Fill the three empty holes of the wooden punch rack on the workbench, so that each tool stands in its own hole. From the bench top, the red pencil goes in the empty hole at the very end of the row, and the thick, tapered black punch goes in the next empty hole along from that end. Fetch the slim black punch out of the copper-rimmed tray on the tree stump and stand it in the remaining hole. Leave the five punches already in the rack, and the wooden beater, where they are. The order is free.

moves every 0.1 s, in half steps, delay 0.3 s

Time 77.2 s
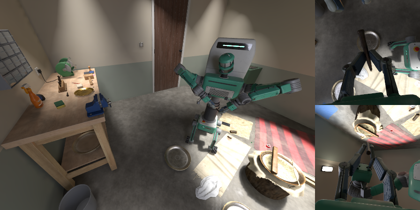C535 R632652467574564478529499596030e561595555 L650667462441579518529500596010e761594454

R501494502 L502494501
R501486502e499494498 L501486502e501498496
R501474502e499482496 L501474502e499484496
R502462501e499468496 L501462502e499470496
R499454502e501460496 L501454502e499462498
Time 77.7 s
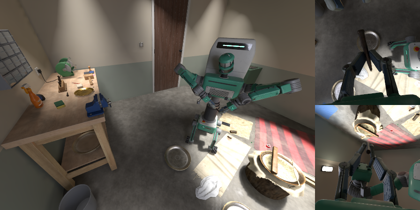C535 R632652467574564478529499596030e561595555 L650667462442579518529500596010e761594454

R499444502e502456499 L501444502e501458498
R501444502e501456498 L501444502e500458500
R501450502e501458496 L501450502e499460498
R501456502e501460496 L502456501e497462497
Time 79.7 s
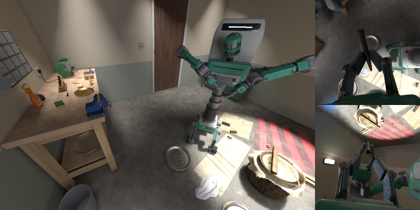C535 R632608467574564478529499596030e561552556 L651623462441579518529500596010e762552454

hold
L499494502499500502500
hold
L501496502
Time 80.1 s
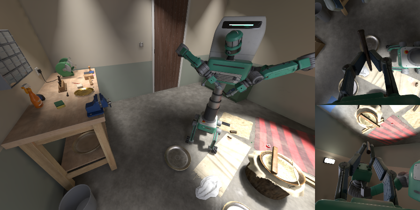C535 R632606467574564478529499596030e561549555 L651621462442579518529500596010e762548454

B500497500
B500490499
B499481498
B499472497
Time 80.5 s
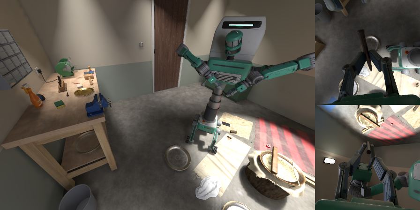C535 R632606467574564478529499596030e561549555 L650621462441579518529500596010e762548454

B499464496
B499456496
B498450495
R498498506498500499500 B498445494
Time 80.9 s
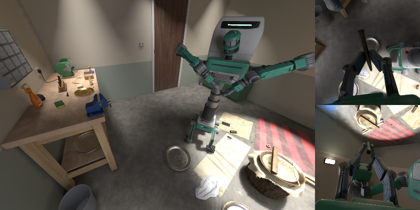C535 R625606471573564478530499596030e555549559 L644621465441578518530500595010e755548457

B498440493
B498435493
R499496502 B498432493
B498429492
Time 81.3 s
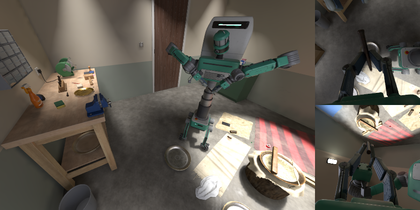C535 R604606483573564476531500595030e537549572 L622621477441579519532501595010e735547466

B498426492
B498425492
B497425492
B497427492
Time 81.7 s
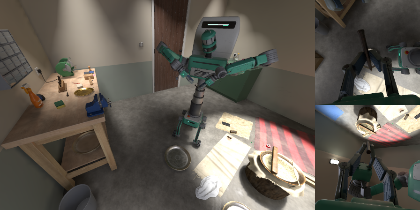C535 R577606499573564474533500594030e513549588 L595621493442579520534500594010e709547479

B498428492
B498431493
B498435493
B498439494
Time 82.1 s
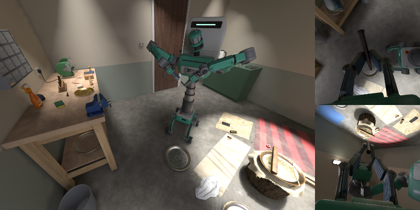C535 R552606515572563473535500594030e487549607 L570621508442579521535500594010e681548493

B498445494
B498451495
B499459495
B499466496
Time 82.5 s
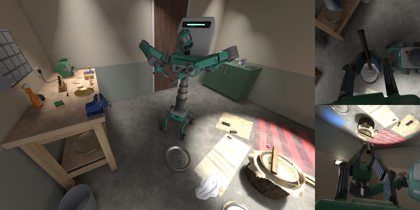C535 R524606533572563471537500593030e464549625 L542620526443579523537501593010e655548507

B499474497
B499482498
B500490499
B501496499
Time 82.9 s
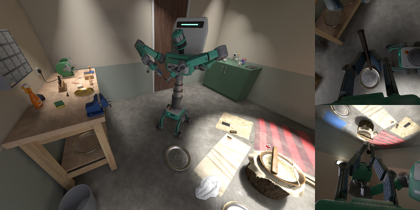C535 R509606543572563470538500592030e449549636 L527621536443579523539501592010e639548516

B504497498
B509494496
B514489495
B519485493
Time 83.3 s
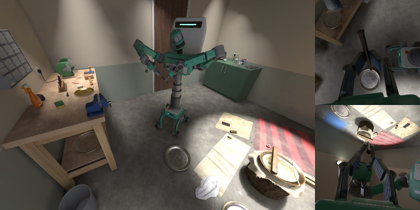C535 R506606545571563470539500592030e445549639 L524620538443579523539501592010e635548519

B524482491
B528479489
B532476487
B536473485
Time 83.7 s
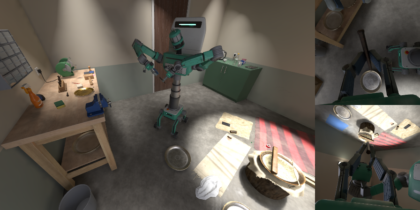C535 R498606543570564469540500592030e439549640 L515621535443578525540500591010e626548516

B541471483
B544468482
B547465481
B549462480
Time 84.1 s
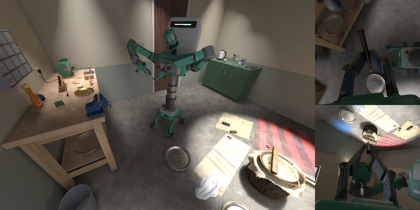C535 R477606541569564466544500590030e423549640 L495620533444579527544501590010e606548509

B552461478
B555459477
B557457476
B559455476
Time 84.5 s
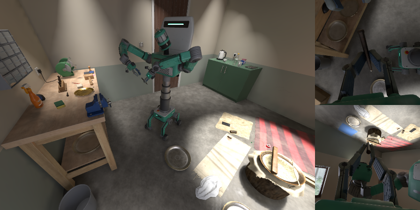C535 R449606538567564462549500587030e401549640 L466621529446579530549500587010e576548499

B560454475
B561453475
B562453474
B562453474
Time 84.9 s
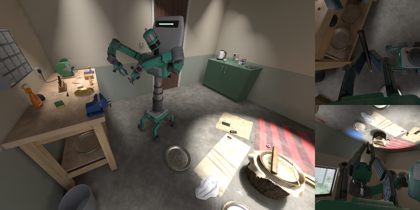C535 R418606537565564458554500584030e374549642 L435621527448579533554500584010e539548490

B562453474
B561454475
B560454475
B559455475
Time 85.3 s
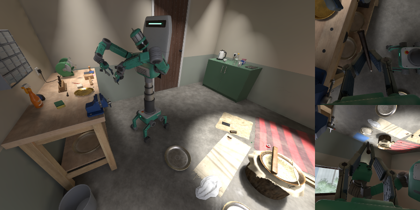C535 R376606540561564453561500579030e344549647 L391621528451579537561500579010e498548483

B557456476
B556458477
B554460478
B550463479
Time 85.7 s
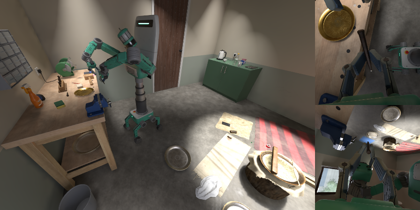C535 R340606544558564449566500575030e316549654 L354621532454579541567500575010e457548479

B547465481
B545466482
B541469483
B537472484
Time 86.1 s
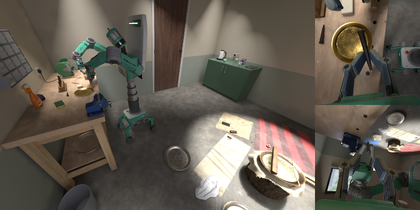C535 R308606551554563445571500570030e291549661 L322621537457579544571500570010e421548478

B533476486
B529479488
B524482490
B519485492
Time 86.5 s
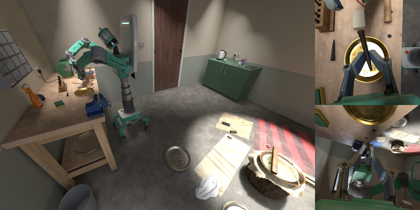C535 R284606557552563443574500567030e272549668 L298621543459579546574500567010e392548478

B515489494
B510493496
B505496498
hold
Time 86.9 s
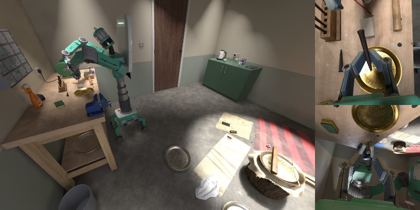C535 R271606561550563441576500565030e261549673 L284621546460579547576500565010e376548479

hold
hold
hold
hold
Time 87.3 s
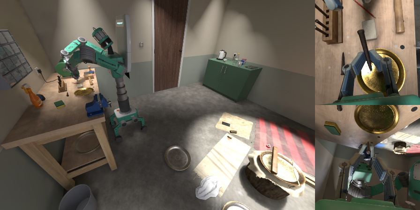C535 R269606562550563441576500565030e258549674 L281620547460579547577500564010e371548480

hold
hold
hold
R505502497
R510508492
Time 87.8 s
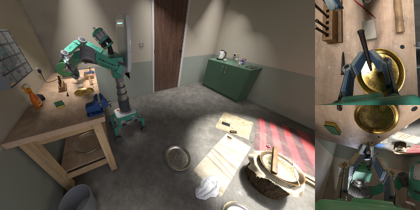C535 R269606562550564441576500565030e258549674 L282621547460579547577500564010e371548480

R519516484
R522522479
R525526476
R525526478499500502500
R519520482
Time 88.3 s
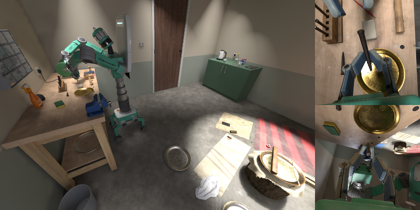C535 R270608560550564441576500565030e257549672 L282621547460579547577501564010e371548480

R514512487
R508504494
hold
hold
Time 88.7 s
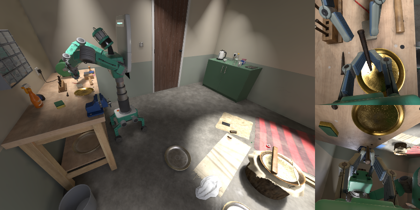C535 R274613555550564441576500565030e257551667 L282621547460579547577500564010e371548480

R501496502500502500470
hold
hold
hold
hold
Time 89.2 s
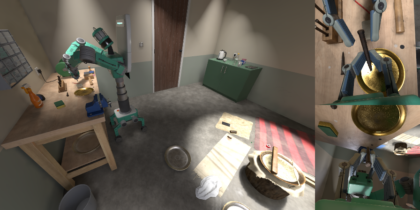C535 R275614554549564441577501564030e257551666 L282621547460579547577500564010e371548480

hold
hold
hold
hold
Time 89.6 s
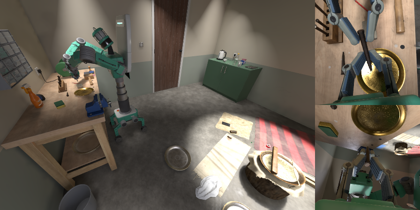C535 R276614554549564441577500564012e257551666 L281620547460579547576501564010e371548480

hold
L503498503500500500522
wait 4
R503498503
L503492497
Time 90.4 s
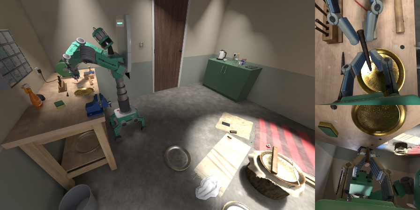C535 R275614554549564441577500564012e257551666 L282621547460579547576500565021e371548480

L508484494
L514470485
L523458477500498500500
R495496503503502503500 L520456472503488497503
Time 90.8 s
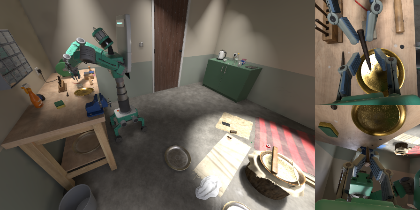C535 R275614554549564441577501564012e257551666 L282620547460579547576500565032e371548480

R480498505511506505500 L509466475506474493500
R456498509522512510500 L493486481509456488500
R432502515535518518500 L479506486513436483500
R412500520543524524500e552442444 L470518490514424479500
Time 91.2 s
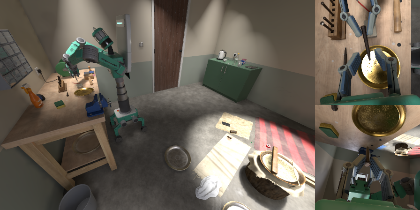C535 R275614554548565441577500563012e257550666 L285613542458579546573498569032e378546478

R403500524549528526500e554450430 L467522491516418477500
R398500525551528526500e553466417 L465522493516418477500
R398502525553528527500e550484406 L465522491516418477500
R399502523551528526500e540504403 L466522489516418477500
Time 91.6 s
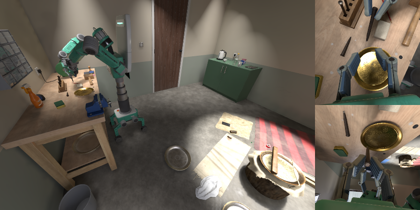C535 R262615556534581452584496554012e265540659 L281614539451580535540485590035e378533489

R402502517547526525500e528526404 L468522489516418479500
R411506507538522520500e509548411 L467522491516418479500
R423512494525514515500 L467522493516418479500
R438518484514508510500 L467522493516420479500
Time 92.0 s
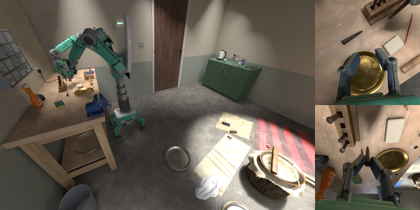C535 R241616561512597480594496534012e275535642 L274619536450585516481472594035e368522513

R454524479 L469524492516420477500
R472522482 L469522492516418477500e437542558
R486516492 L469522492516418479500e436550539
R499508498 L470522494516420479500e438556506
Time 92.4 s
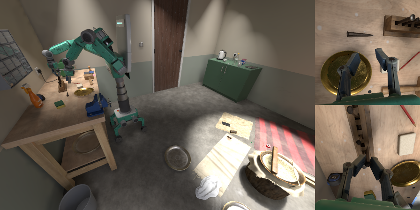C535 R223619560500600500597500522012e275546627 L266625534462592498424470557035e356522534

L470522494518418480500e438564475
R504498499 L471524492518418480500e440572459
L472526488516422479500e443580458
L476530489513432483500e448578470
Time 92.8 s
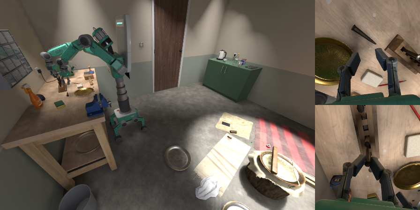C535 R220622558499600500597501522012e273552623 L260630533478597493403479509035e344531542

L483538495510446486500e456572478
L490540499506466491500e468560481
L498534499e480542482
L502520499502496501500
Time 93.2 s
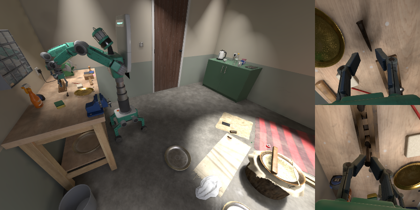C535 R220622558499600500597501523012e273552623 L253636531496600497411495455035e333545535

L504508499
L504500501
hold
hold
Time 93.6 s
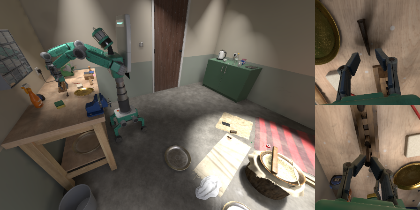C535 R220622558499600500597501523012e273552623 L251643530501600500419501441035e329552532

hold
hold
L504496501
R506496502
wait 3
R503500503 L504508501
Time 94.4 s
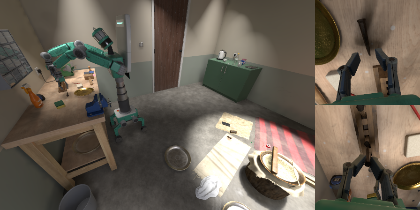C535 R220622558499600500597501523012e273552623 L252643531500600500419500442035e329552532

R503502503 L504520501
R503506503501500498500 L504530499
R505510503 L502534499
R505516503 L502534499
R504518501 L504532499
